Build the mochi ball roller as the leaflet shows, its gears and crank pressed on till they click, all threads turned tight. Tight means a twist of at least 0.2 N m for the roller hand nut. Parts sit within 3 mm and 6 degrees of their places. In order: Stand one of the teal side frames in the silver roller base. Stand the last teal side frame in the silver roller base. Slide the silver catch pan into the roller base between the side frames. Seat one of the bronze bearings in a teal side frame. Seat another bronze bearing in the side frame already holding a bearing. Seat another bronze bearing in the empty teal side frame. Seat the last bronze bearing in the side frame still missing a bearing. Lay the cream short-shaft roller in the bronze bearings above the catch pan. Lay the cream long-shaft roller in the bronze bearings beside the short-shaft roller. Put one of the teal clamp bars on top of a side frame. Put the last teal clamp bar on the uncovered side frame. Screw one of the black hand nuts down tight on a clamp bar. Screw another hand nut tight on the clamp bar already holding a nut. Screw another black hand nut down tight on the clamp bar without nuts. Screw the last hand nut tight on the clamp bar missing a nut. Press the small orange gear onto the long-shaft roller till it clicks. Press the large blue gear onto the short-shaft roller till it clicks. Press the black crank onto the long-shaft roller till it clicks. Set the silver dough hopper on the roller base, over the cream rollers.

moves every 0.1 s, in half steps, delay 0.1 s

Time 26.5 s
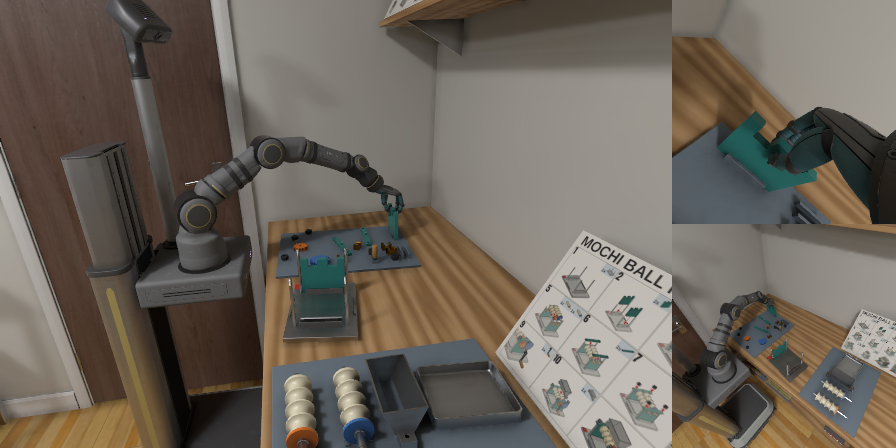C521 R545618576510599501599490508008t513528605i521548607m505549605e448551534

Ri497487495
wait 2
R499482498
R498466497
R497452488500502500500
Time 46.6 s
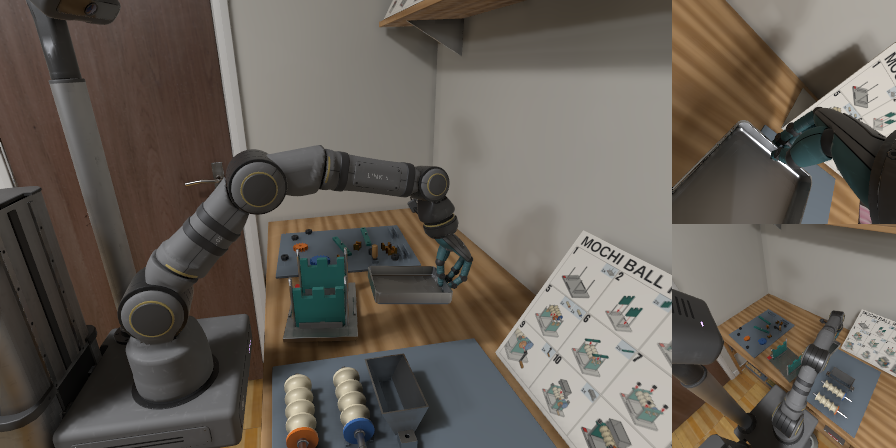C521 R546601431469595495595531497000t512535604i521543605m505544604e461535404

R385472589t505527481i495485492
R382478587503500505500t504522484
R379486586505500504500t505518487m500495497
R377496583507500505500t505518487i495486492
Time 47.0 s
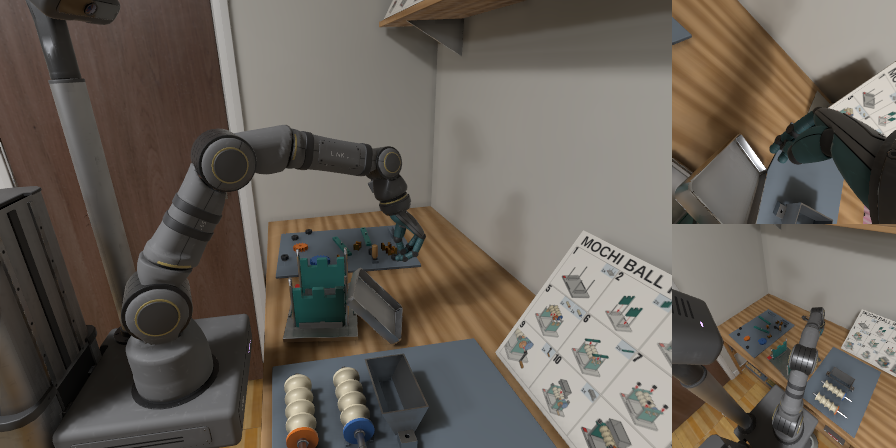C521 R525596448467594497594533497000t513550598i519538604m504534598e449527406

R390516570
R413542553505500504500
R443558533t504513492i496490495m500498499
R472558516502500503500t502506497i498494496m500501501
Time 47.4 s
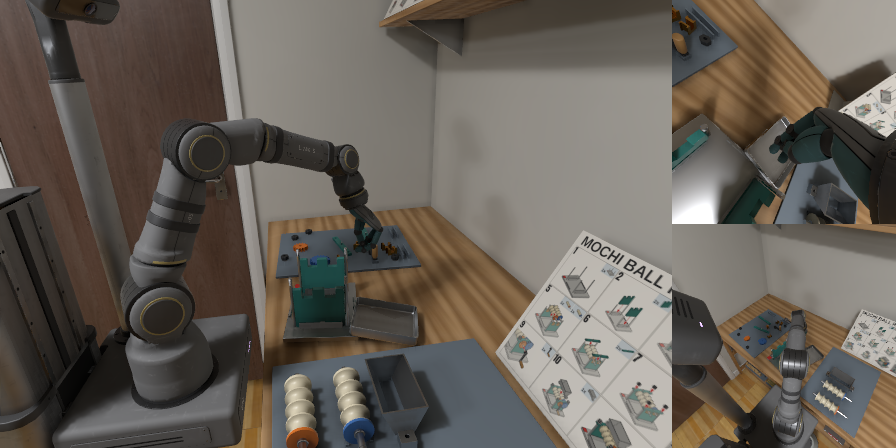C521 R506600460465594500594535498000t513551598i519537603m504534599e443525407

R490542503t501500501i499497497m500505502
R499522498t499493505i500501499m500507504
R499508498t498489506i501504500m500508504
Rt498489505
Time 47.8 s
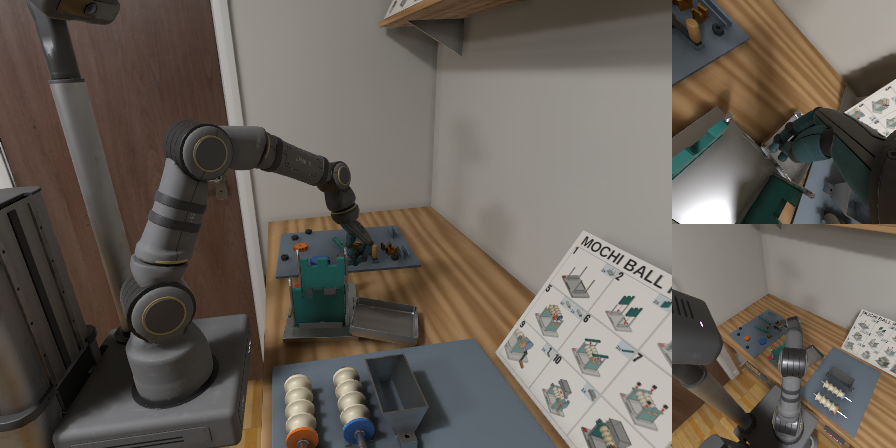C521 R504607462464593500593536498000t514549601i521539603m504537601e444526408

Ri500501500
hold
R510496497502502499500t497489504i501501501m500507503
R526490492500504500500t497483504i501507501m500511503
R550492483500506500500t497481504i502513502m500516504
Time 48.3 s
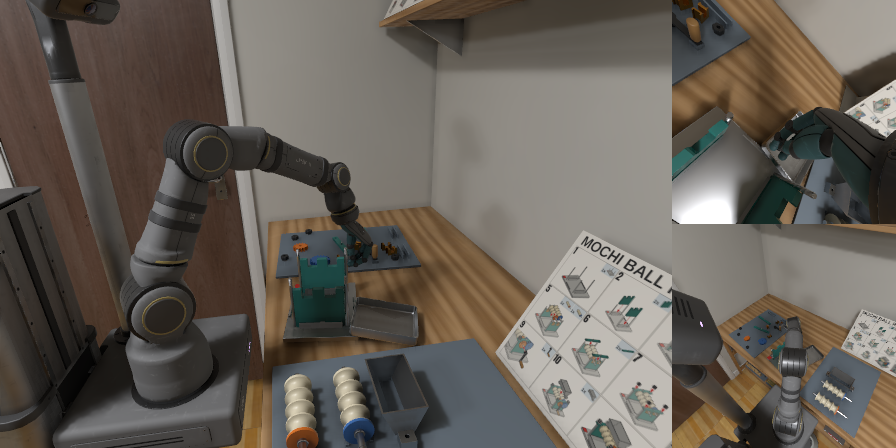C521 R504607462464593501593536498000t514547602i522541603m504539601e444526408

R577504465498508501500t496477504i502515501m500516503
R596522447498510501500t497479503
R604538433499512498500i500505500m501505500
R603548427500512500500t501495500
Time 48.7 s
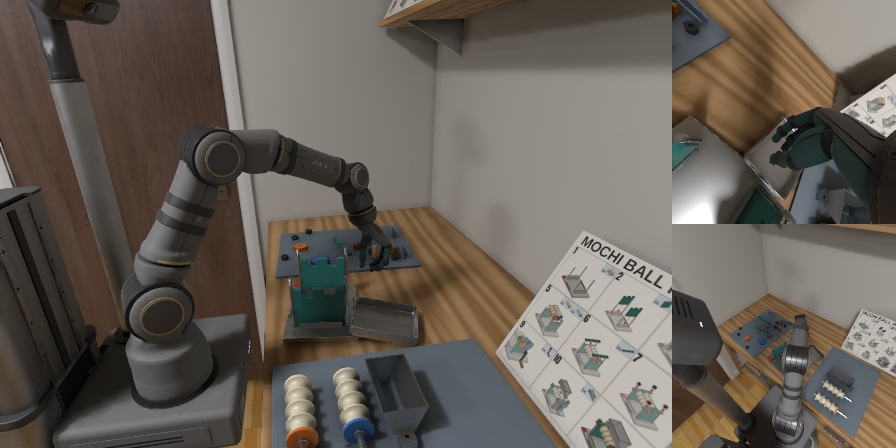C521 R518608455463593502593537492017t510526605i524555604m504555604e453530409

R599554424500512500500t501498500i498500501m501500501
R590560432501510502500
R573568446501508502500t501500499
R552566466501506502500i499499500e550544494
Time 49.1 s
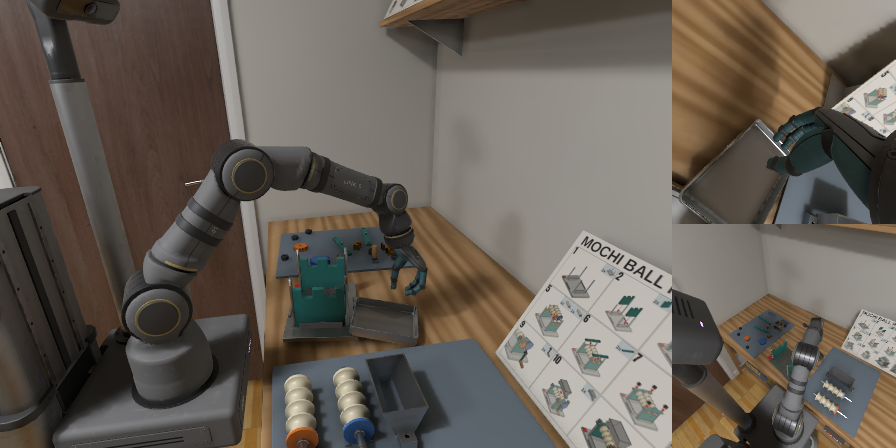C521 R535619442463593504592537486020t511523605i522556605m505556605e464538408

R528554484
R510536494t501500500i499500500
hold
hold
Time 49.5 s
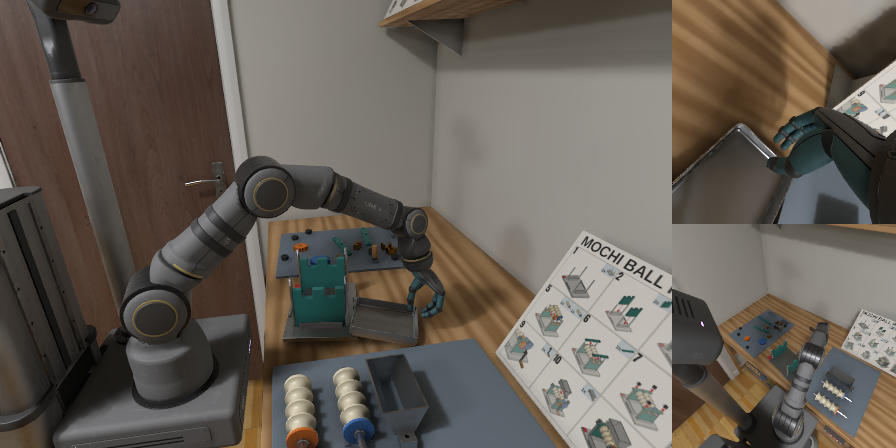C521 R540628439462592505591538484020t512523605i521555605m505556605e469543408

hold
hold
R499514498501500502500
R499530498
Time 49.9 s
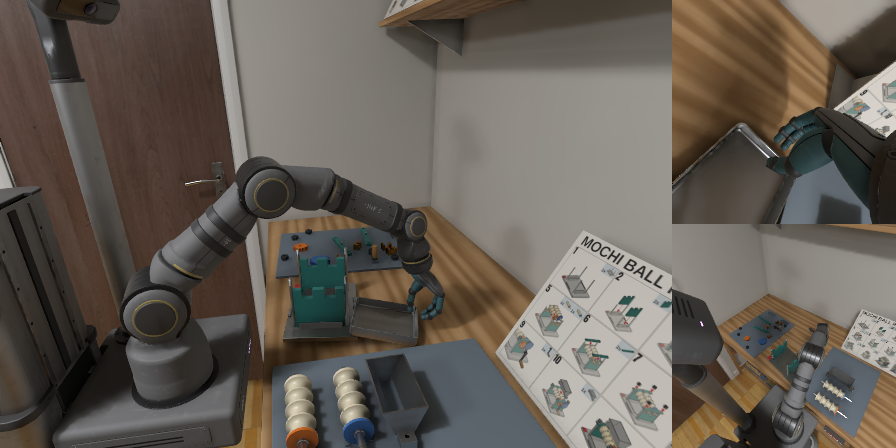C521 R540629439462592505591538484020t512523605i520555605m505556605e469543408

R499542498500500504500
R500540500
R500532500501500502500
R499522498
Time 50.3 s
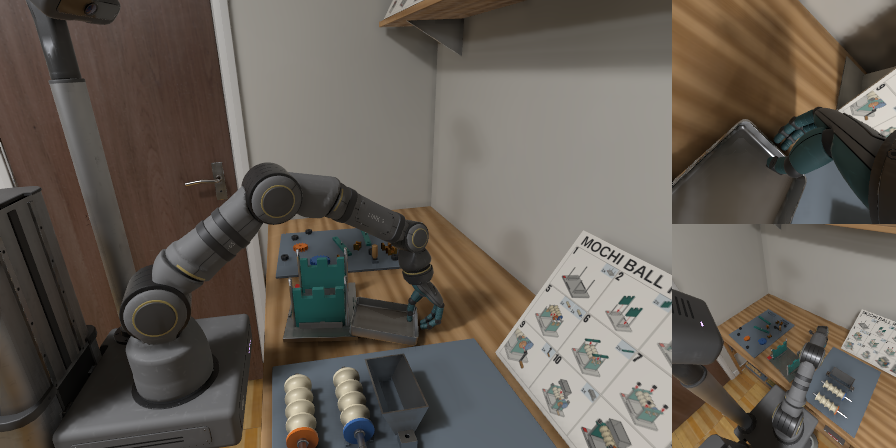C521 R540636439460592505590540484020t512523605i520555605m505556605e471546409

R499512498
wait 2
R499502498t500503500i500499501m500497500
Rt500505500i500497501m500495500
Rt500505500i500497501m500495500
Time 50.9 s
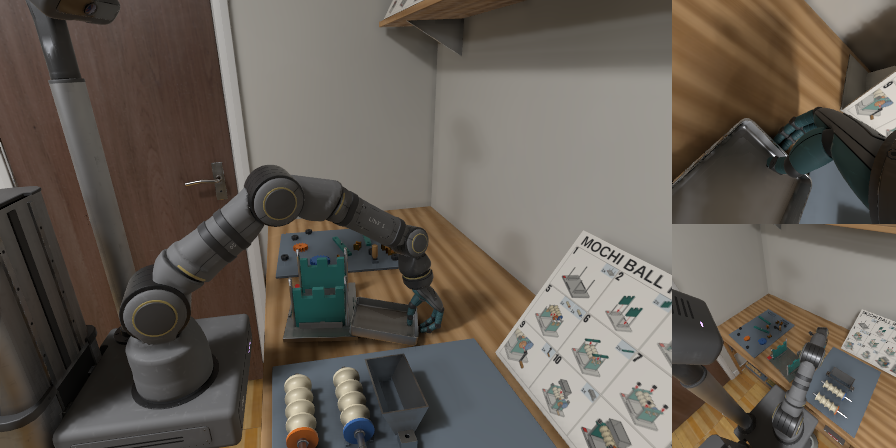C521 R540637439461592506590540484016t512525605i520553605m505554605e472546409

Rt500505500i500495500m500495500
Rt500505500i500495500m500495500
Rt500505500i500494500m500495500
Rt500505500i500495500m500495500
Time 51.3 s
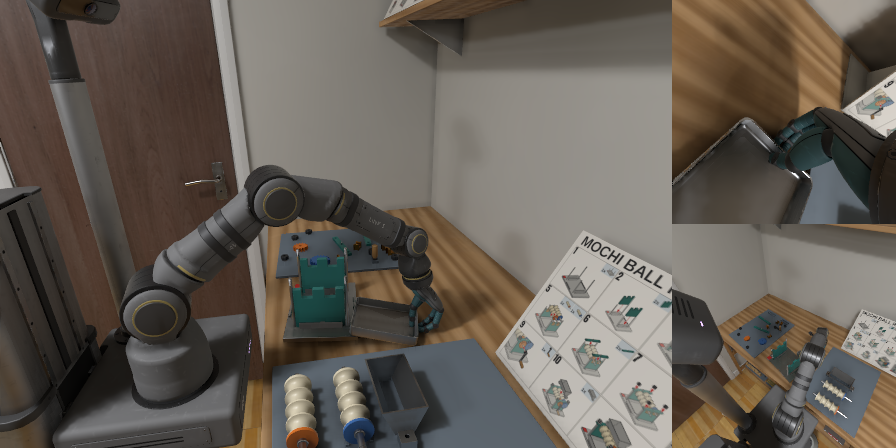C521 R540637439461592506590540484004t513531605i520548606m505548605e472547409

Rt500505500i500500499m500495500
Rt501508497i499496498m500496498
Rt503523489i497489495m499490494
Rt505534479i496483492m498484489
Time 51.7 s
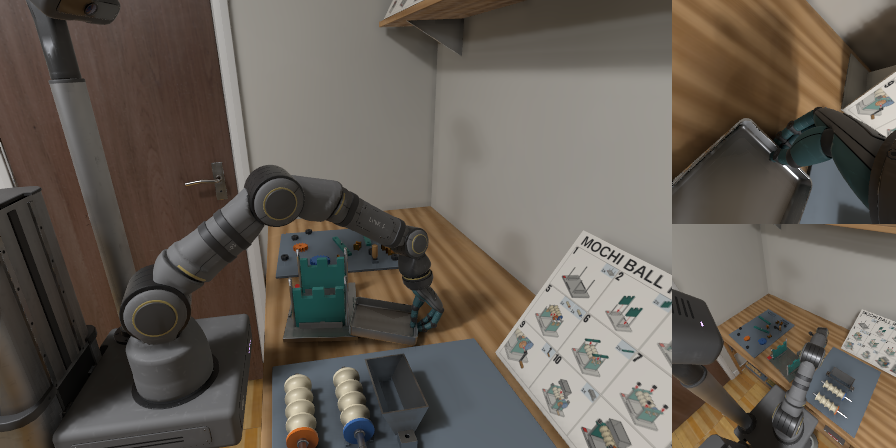C521 R540638439461592506590540484000t513534604i520544605m505545605e472547409

Rt506536477i495482491m498483488
Ri496482491m498482488
hold
hold
R503492501t506536477
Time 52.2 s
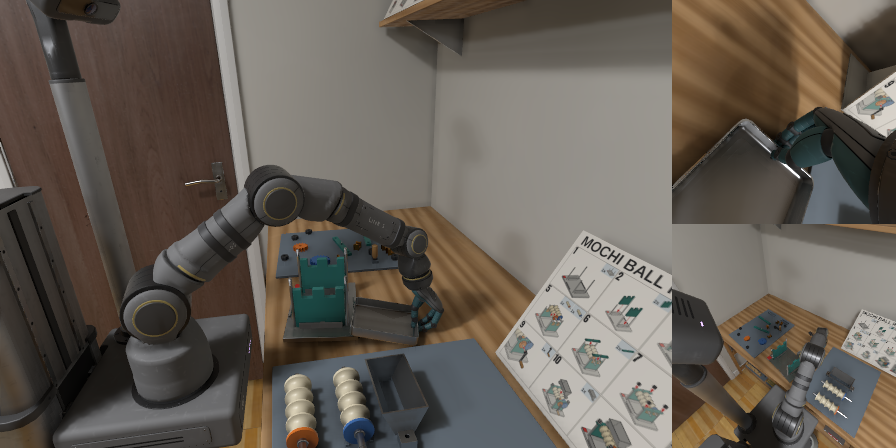C521 R540638439461592506590540484000t513534604i519544605m505545605e472546409

R505486501
R507478505
R510474506
R510470506
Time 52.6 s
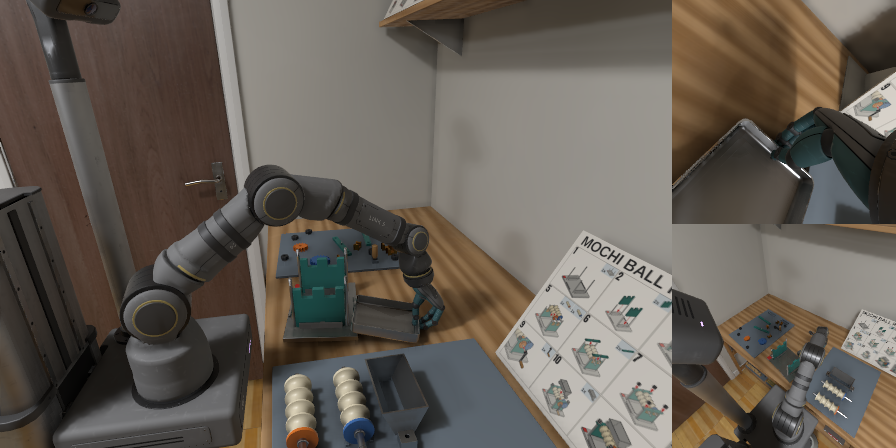C521 R541635440461592506590540484000t513534604i519544605m505545605e472546409

R510472506
R509476504
R506484503
R503490501
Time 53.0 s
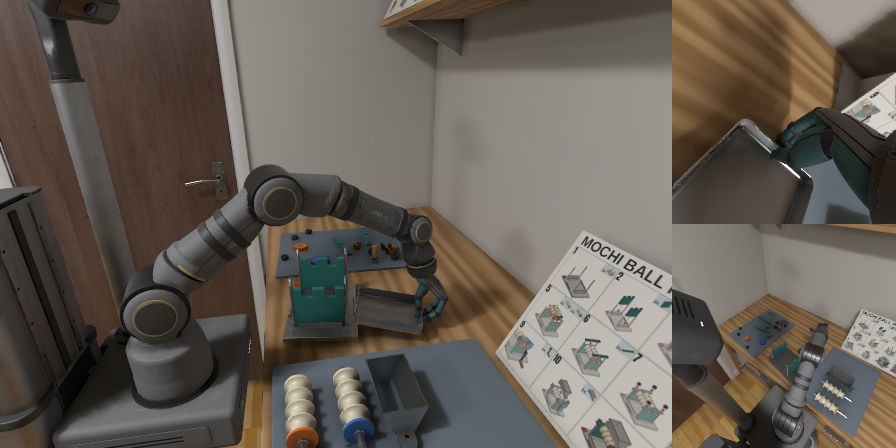C521 R543631441461592506591540484000t513534604i519544605m505545605e472546409

hold
hold
hold
R503496510t505535478i496484492
R506494522500498500500t505534479m498483489
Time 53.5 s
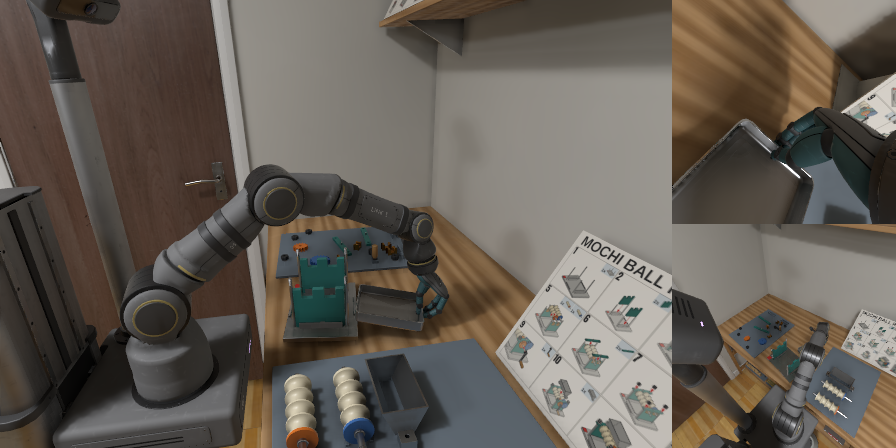C521 R543630441461592506590540484000t512534604i519544605m505545605e472547409

R508492542500494500500t505533480i496485493
R508490558500490500500i496486493
R504488571499488498500t505532481m498484490
R496488574500486496500
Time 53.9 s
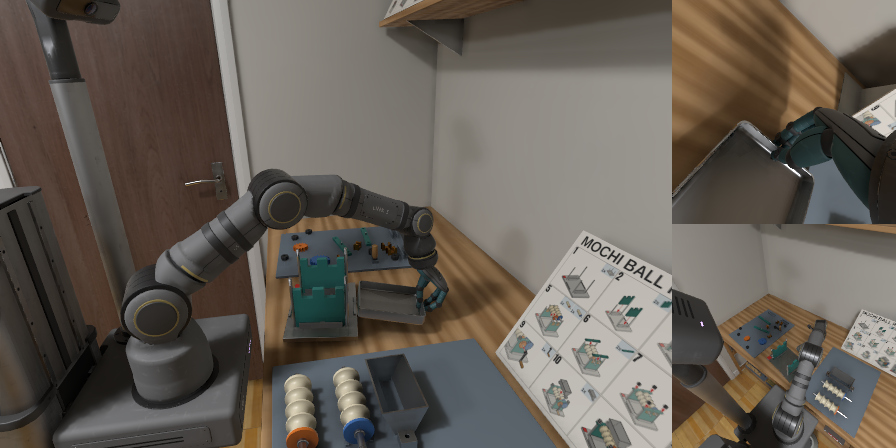C521 R545629450461592504591539488000t512534604i519544605m506545605e473551414

R477490560500488496500
R457492541501490497500
R440494521
R431496508t504531482
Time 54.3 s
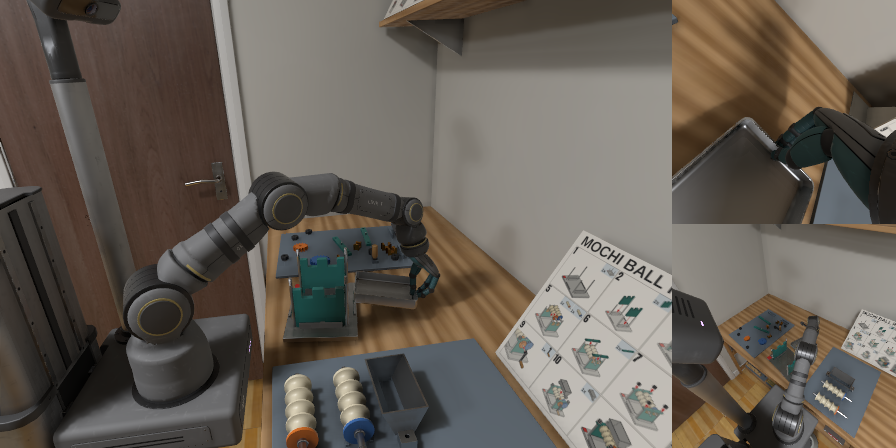C521 R540627460463593501593537494000t512534604i517544605m505544605e469548417

R427498501500500500500
R422500501
R408500512501498502500t506528483i499480491m499482490
R401500516
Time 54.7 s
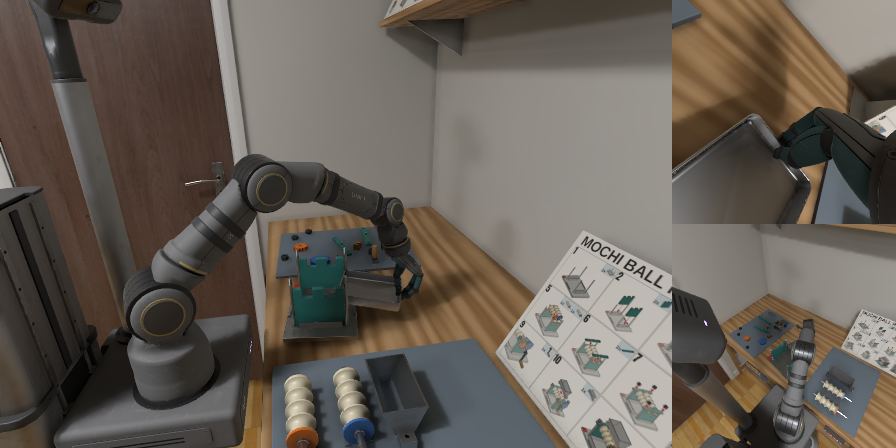C521 R530627459465594501593535494000t512538603i516550606m505549607e462539416

R401500516
R400500518
R410500515
R407502510500498504500t501519488m500476487
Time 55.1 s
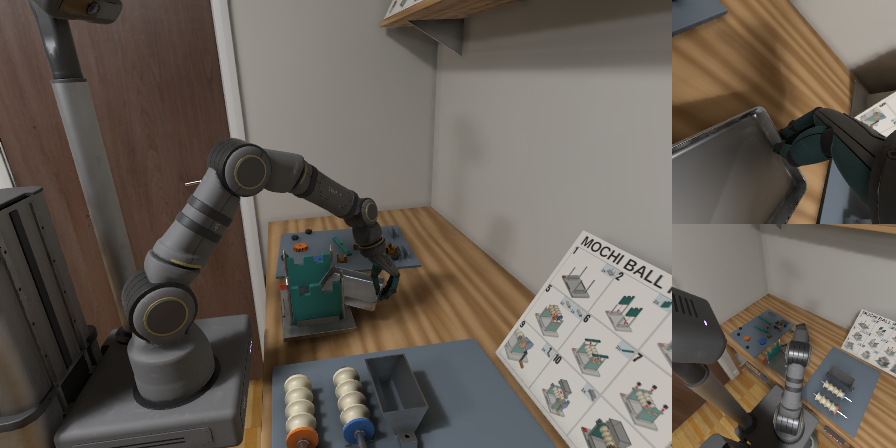C521 R517627460467594501594533494000t516546600i521559608m504555609e454533415

R422502506
R446504503
hold
hold
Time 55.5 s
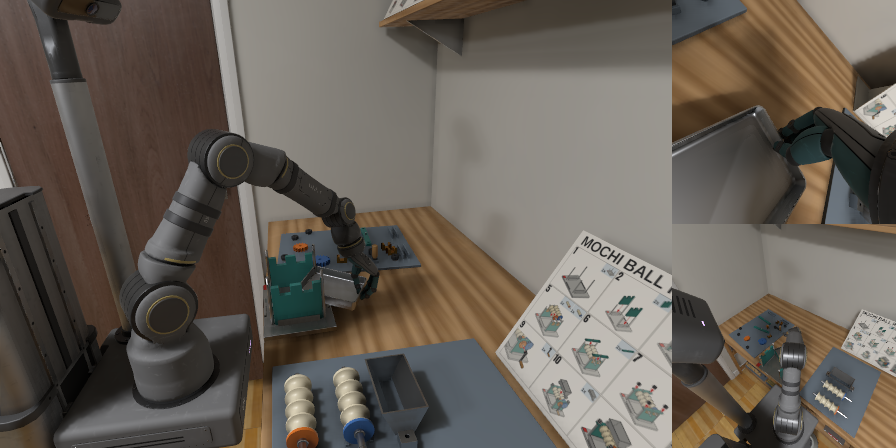C521 R507627461467594501594533494000t517544601i522557608m505553608e449530414

hold
R483502503
R490502503
R499504503
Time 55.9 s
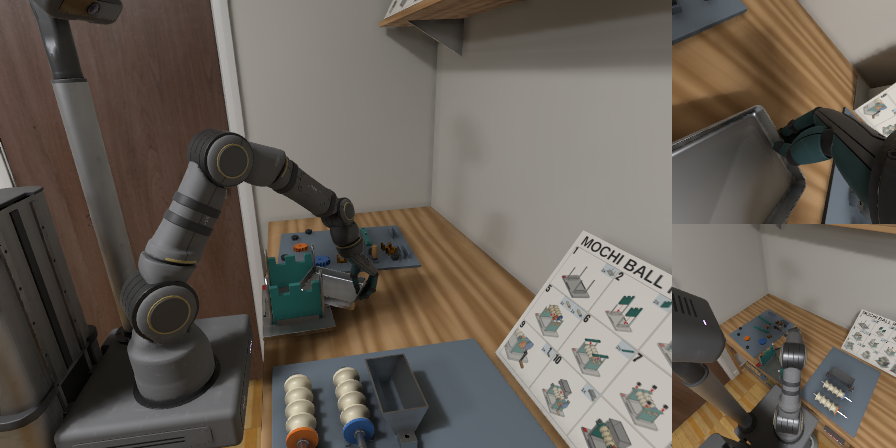C521 R507627461466594501594534494000t517544601i522556608m505553608e450530414

R511504503500496504500
R520502507500494504500t501521486
R528500512t501524484i495475490m499481489
R530500515501494502500t501526483i495478491m499484491
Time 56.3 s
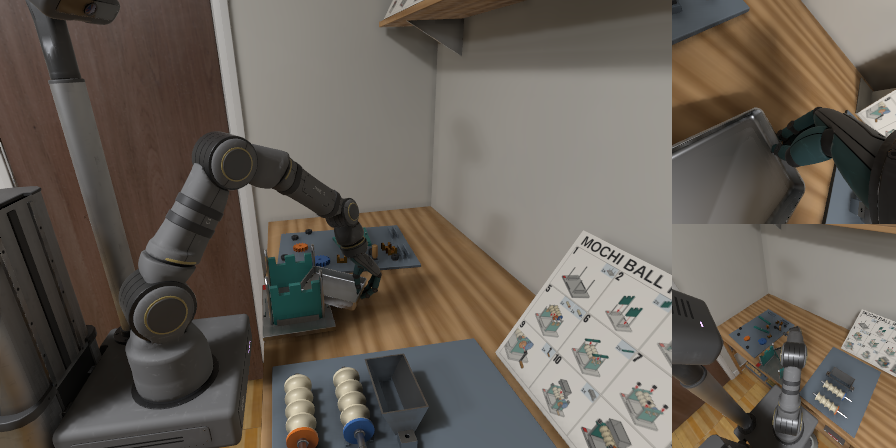C521 R510628462465594500594535497000t516539603i520550607m505547606e453533415

R531500517501494502500t502528482i496480492
R528498521501492502500
R527498523501492502500t501526484
R524498525501490502500
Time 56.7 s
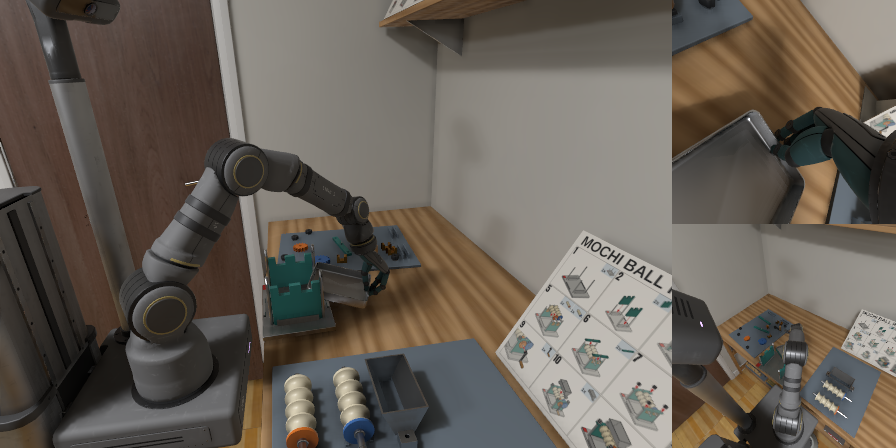C521 R515628466464593498593536501000t517538603i525549607m505547606e457536417

R520500527501490502500
R517500529500490500500t501528482i492483492
R515498530500490500500
R514498529500490500500
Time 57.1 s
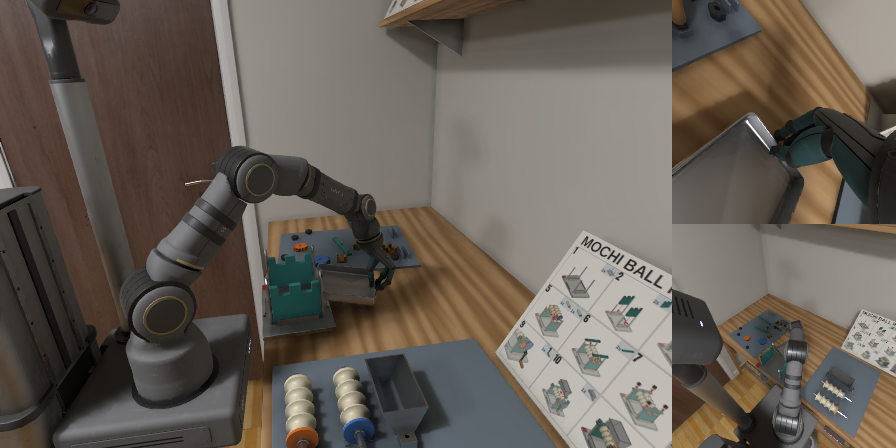C521 R519628471464593496593536507000t517537603i524548606m505547606e460540420

R512498528501490502500
R510500525501490502500t502530481m500486492
R508498521501492502500
R506498518500494500500
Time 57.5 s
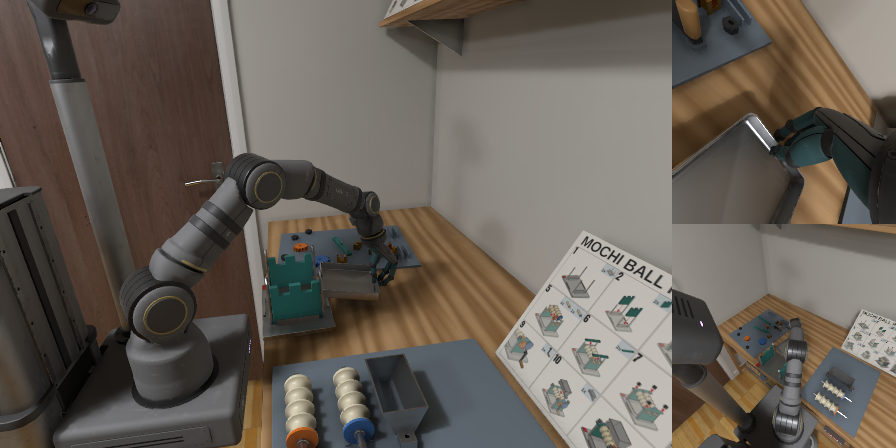C521 R521628476464593493592537512000t517537603i524548606m501546605e462544422

R503498512500496500500
R501498506i492482492
hold
R502498499t502532479m504488494
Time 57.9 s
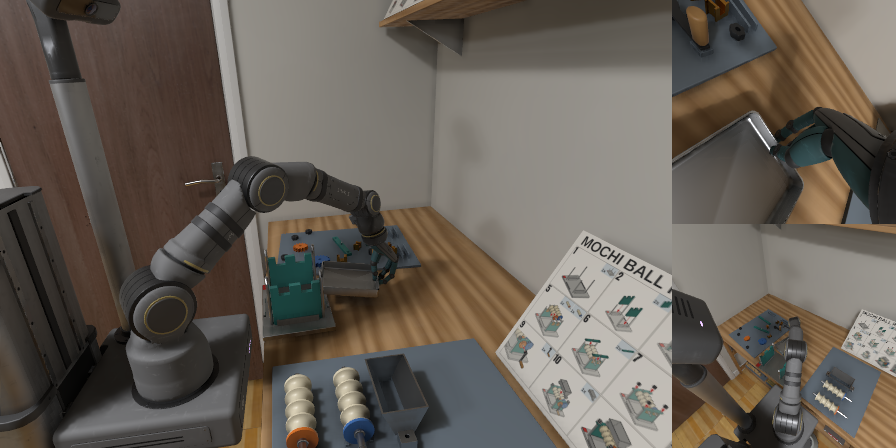C521 R521628478464593493592536514000t517538603i519550607m501544604e463545423

hold
Rt500530479i498478491m503493497
Rm503495498
R506498494i498476490m502497498
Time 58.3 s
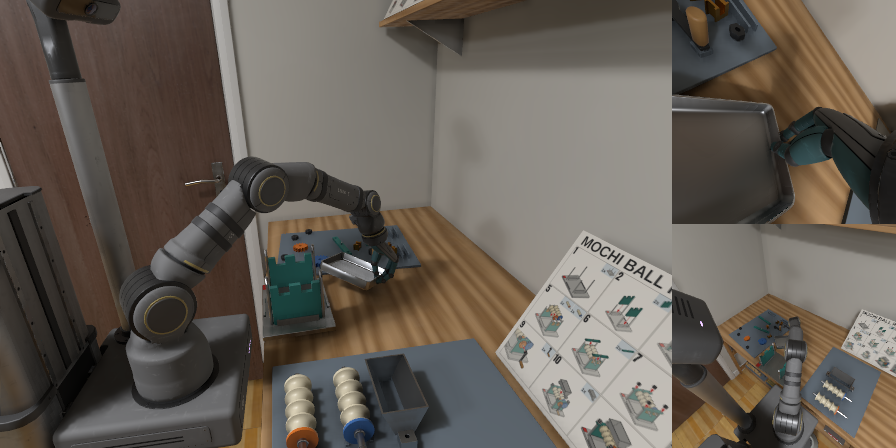C521 R521628478464593493592536514000t520541602i520552607m505542604e463545423

R513498490502504499500t496526482m500497499
R523500484502506496500
R530502480503510494500t496527480
R535504477505510493500
